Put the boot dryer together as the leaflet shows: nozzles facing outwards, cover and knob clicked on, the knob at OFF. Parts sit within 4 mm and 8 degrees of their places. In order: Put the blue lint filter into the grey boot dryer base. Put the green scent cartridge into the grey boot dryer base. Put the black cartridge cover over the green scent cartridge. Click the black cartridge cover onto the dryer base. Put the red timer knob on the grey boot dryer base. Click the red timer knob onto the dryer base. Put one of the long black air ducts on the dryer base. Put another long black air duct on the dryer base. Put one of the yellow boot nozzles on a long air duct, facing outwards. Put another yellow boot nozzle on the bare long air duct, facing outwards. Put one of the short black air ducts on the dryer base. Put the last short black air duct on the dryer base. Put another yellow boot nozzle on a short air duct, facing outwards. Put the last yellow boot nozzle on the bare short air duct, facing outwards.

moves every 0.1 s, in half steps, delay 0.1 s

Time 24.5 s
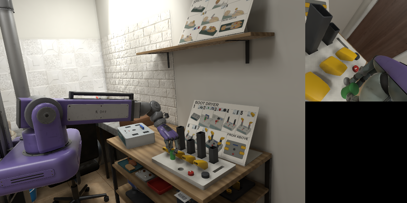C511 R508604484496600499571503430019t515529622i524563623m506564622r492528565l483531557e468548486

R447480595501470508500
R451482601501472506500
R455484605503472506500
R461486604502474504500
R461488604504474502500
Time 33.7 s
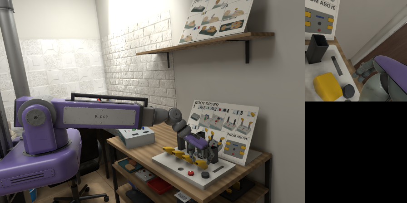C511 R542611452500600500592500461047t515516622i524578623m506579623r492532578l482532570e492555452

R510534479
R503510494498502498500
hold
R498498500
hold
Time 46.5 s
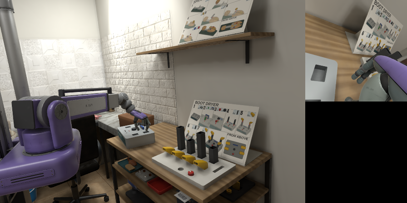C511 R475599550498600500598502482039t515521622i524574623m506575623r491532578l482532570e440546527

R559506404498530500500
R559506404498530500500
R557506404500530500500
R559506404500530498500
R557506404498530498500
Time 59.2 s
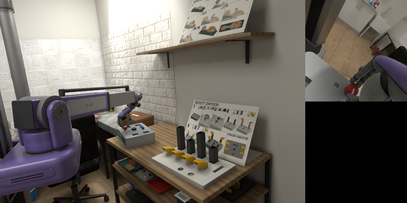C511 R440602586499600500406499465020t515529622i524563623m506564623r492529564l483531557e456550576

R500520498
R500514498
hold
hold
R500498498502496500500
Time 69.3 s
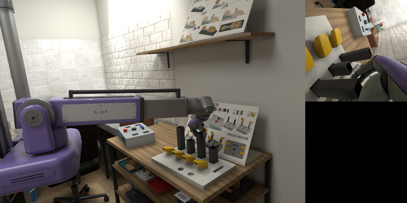C511 R550595496538588528441500581034t515523622i524572623m507572623r491531579l481532571e526546455

Rt500504500i500494500m500494500
Rt501503499i499497500m499497499r500500499
Rt501508497i499495499m499494498r500499497l501500498
Rt502516495i499493498m499493497r500499496l502499496
Rt502517494r500499496
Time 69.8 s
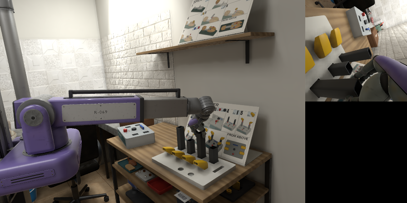C511 R550595496538588528441500581026t515526622i524567623m506567623r491531577l482532569e526546455

Rt501517494i499491498m500491497r500499496l502499496
Rt501517495r500499496l501499496
Rt501516495i499490498r500499496l501499496
Rr500499496l501499496
Rr500499496l501500496
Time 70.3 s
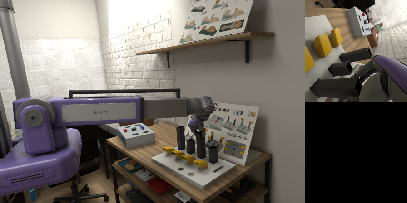C511 R550595496538588528441500581025t515527622i524567623m507567623r492529572l483530562e526546455

R500494498r500499496
R500476498r500499496l500500498
R496456500500502500500r500500496l500501498
R482434506496504498500
R465420511494506497500t501516495r500500497
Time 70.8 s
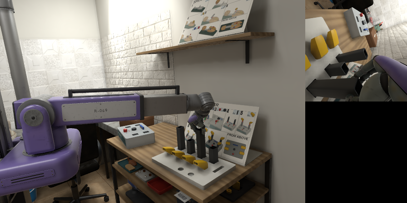C511 R549587496539588526442501581025t515527622i524567623m507567623r492528567l483531557e524539456

R448416519489508495500
R434420526487510493500r500500497
R425428535487512493500
R419438542489514495500
R421454554494512499500
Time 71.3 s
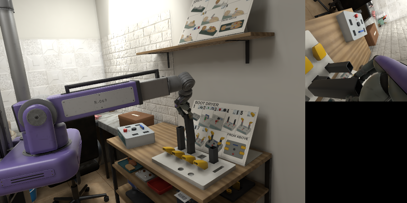C511 R534569503545588514449512585025t515527622i524567623m507567623r492528565l483531557e508523463

R420470566498510500500
R424486573500506502500
R427496577500504502500
R429502581502504504500
R429506581
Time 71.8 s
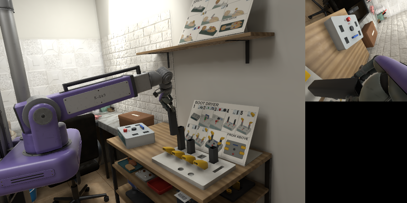C511 R513565523545589508456514589025t515527622i524567623m507567623r492528565l483531557e485518482

R431504581504504504500
R431502581504504502500
R433500583506504499500
R437500584508504499500
R440502586508504499500
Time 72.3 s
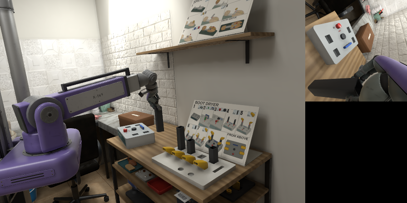C511 R497566543545589509459511591025t515527622i524567623m507567623r492528565l483531557e473519495

R440506588510504501500
R440510588510504501500
R442514586510504501500
R445522577510502501500
R450528567510502503500
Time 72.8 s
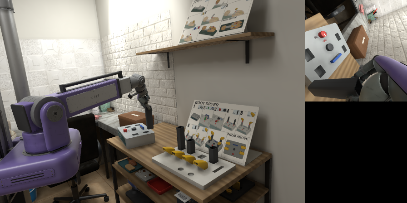C511 R480569568545588514463504593025t515527622i524567623m507567623r492528565l483531557e458524515

R464534546
R480534524504500502500
R493522507
hold
R500498498
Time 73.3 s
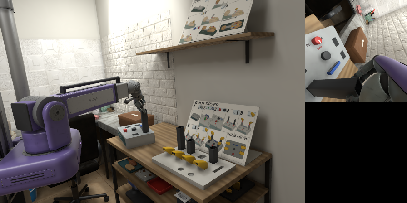C511 R475576575544588517464500593025t515527622i524567623m507567623r492528565l483531557e454530520

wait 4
R502498498
hold
hold
hold
R499500494504500500500
R501504492506500497500
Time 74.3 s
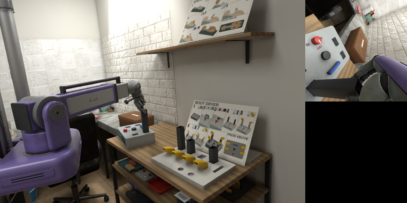C511 R475576575544588517464500593025t515527622i524567623m507567623r492528565l483531557e454530520

R501510494
R500512496
R500508498
hold
hold
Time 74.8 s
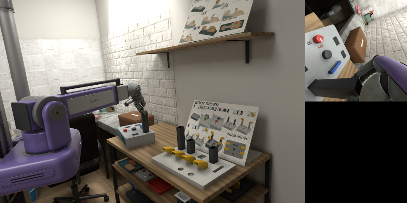C511 R476579575545587519464498593025t515527622i524567623m507567623r492528565l483531557e454533519

hold
R500508498
R500520498
R500526498
R500522496
R500512496
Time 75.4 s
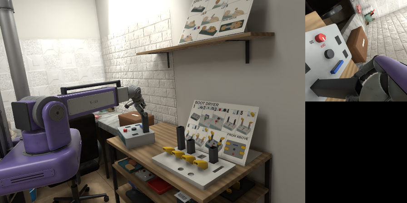C511 R476583575545588519464498593025t515527622i524567623m507567623r492528565l483531557e454537518

hold
R500500498
hold
Rt500512497i499493499m500493498
R500500498t500504499i500498499m500498499r500500499
Rt500499500i500501500m500501500r500500499l500500499
Rr499500500l500500499
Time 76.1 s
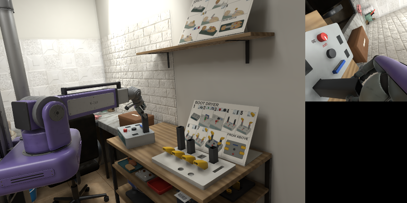C511 R475584575545587519464498593028t514526622i524568623m507568623r492528565l483531556e454537518

Rt500499500i500501500m500501500r499500500l500500501
Ri500501500m500501500r501500500l500500501
Rt501497500i500503500m500503500r501500500
Rt501494500i500506500m500507500r500500503l500500502
Ri500506500r499501506l500500508
Rl500500510
Rl500500505
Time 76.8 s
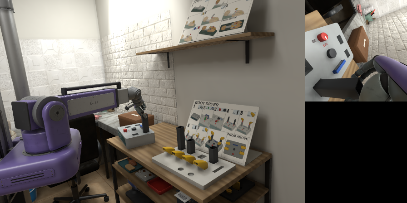C511 R476584575545588519464498593041t515520622i524575623m507576623r492529571l483531563e454537518

Rr500501503l500500505
Rr500501503l500500505
Rr500501503
Rr500501503
Rr500501502l500501502
R500494498
R502472498
R510450495500496502500l500501501
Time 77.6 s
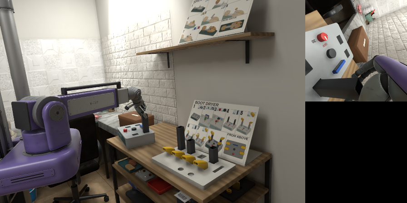C511 R476583575545588519464498593042t515519622i524576623m507576623r492531578l482531569e454537518

R537446483500490502500
R565456468500486502500l500501501
R579476446500486500500
R582492430500488498500
R579504416500490496500
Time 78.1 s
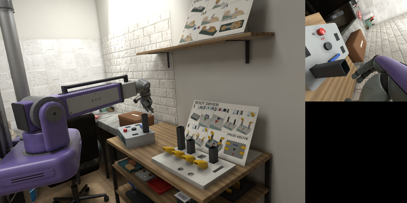C511 R491573565542588524454498589042t515519622i524576623m507576623r492532578l482532570e470529510

R574508415497492494500
R574510415497494494500
R575512417499492494500
R577514419501490494500
R579514418503490494500
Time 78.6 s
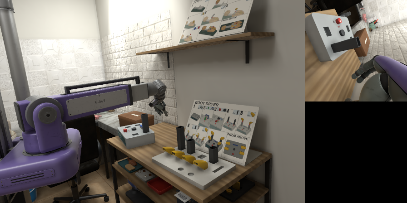C511 R509576545544586527447500585042t515519622i524576623m507576623r492532578l482532570e483531496

R579518418503492494500
R571524423503492494500
R554536437503494494500
R536544454504496496500
R516530476
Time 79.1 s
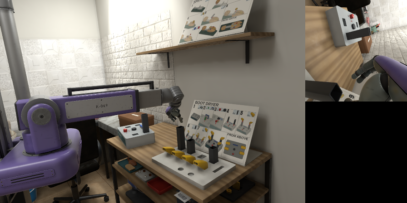C511 R527584527546582534441500581042t515519622i524576623m507576623r492532578l482532570e501540477

hold
hold
hold
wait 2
R498498498
hold
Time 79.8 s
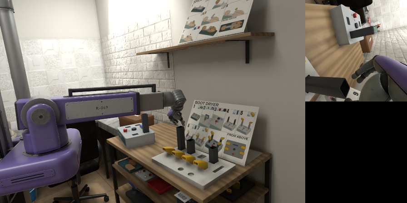C511 R528586526546582534441500581042t515519622i524576623m507576623r492532578l482532570e501541476

hold
hold
R500518498
R500538498
R500544498
R498536496
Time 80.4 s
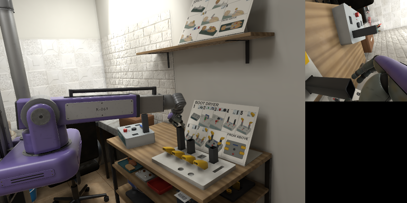C511 R528592526546582534441500581042t515519622i524576623m507576623r492532578l482532570e501546477

R498518496
hold
R500498498
hold
Rt500502500i500498500m500497500
Rt500505500i500494500m500493500
Rt500509500i500491500m500491500
Rt500511500i500491500
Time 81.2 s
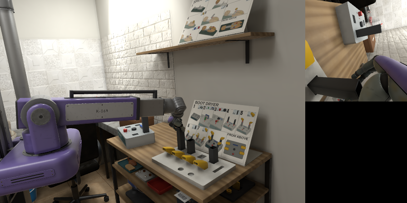C511 R527595526546582534441500581035t515522622i524572623m507572623r492532578l482532570e501548476

Rt500504500m500494500
Rt500501499i499498500m499497499
Rt501508497i499496499m499494498r500499498l501500499
Rt502515495i499494498m499493497r500499496l502499496
Rt501516495i499493498
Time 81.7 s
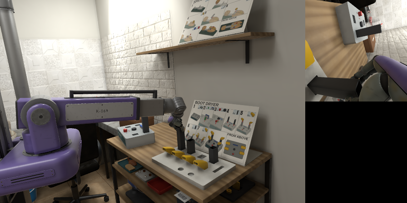C511 R528595526546582534441500581026t515525622i524567623m506567623r492531577l482532570e501548476

Rt501516495i499492498m500492497r500499496l502499496
Rr500499496l501499496
Rr500499496l501499496
Rr500499496l501499496
Rr500499496l501500496
R500494498r500499496
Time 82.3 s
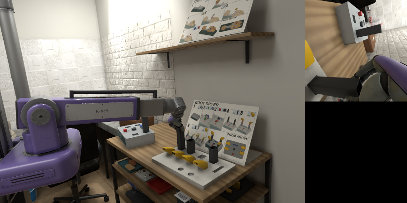C511 R528595526546582534441500581025t515526622i524567623m506567623r492529570l484530561e501548476

R500478498r500499496
R496458502r500499496l500501498
R488444523498502500500
R478438548494502501500
R466446571492504501500t500515496r500500497
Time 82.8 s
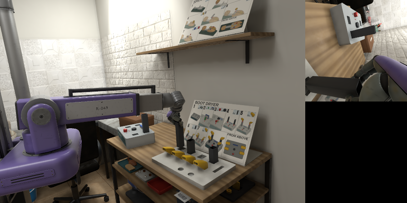C511 R526585531546583532442501581025t515526622i524567623m506567623r492528566l483531557e499539482

R458456584492506503500
R454464591494508503500
R452468591496508500500
R446470589498508500500
R444474588498508500500
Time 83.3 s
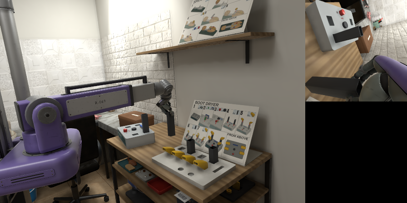C511 R514576554547585523447506585025t515526622i524566623m506567623r492528565l483531557e489530504

R444476586498508500500
R442478586500508498500
R436482586500506498500
R433484583500506500500
R433484581502508500500
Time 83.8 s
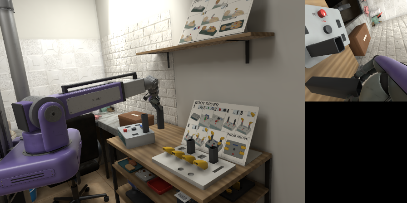C511 R498572577549585518454508588025t515526622i524566623m506567623r492528565l483531557e474526525

R431486579502508500500
R427488579504506498500
R427492579504506498500
R427494575506506497500
R425494575506506499500
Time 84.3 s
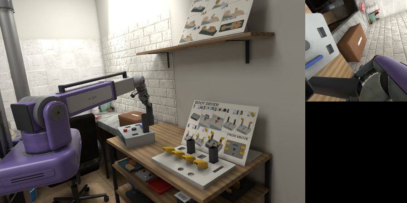C511 R482570596551585516459507591025t515526622i524566623m506567623r492528565l483531557e461524539

R424496573508506499500
R424500571510504497500
R426510565510504497500
R435518556508502499500
R453526538506500499500
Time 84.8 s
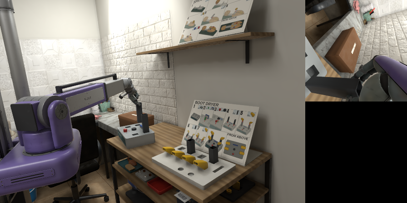C511 R461571616553582519464501593025t515526622i524566623m506567623r492528565l483531557e440528557

R474530519504500500500
R488520505
hold
R500498498
hold
hold
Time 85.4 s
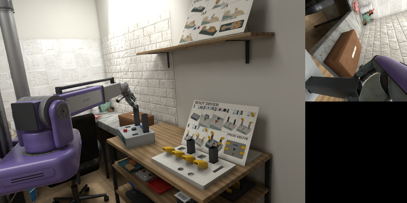C511 R458576619553582521464500593025t515526622i524566623m506567623r492528565l483531557e437532560

R500502496502500500500
R500506496504500498500
R502510496
R502510498
R500506498
hold
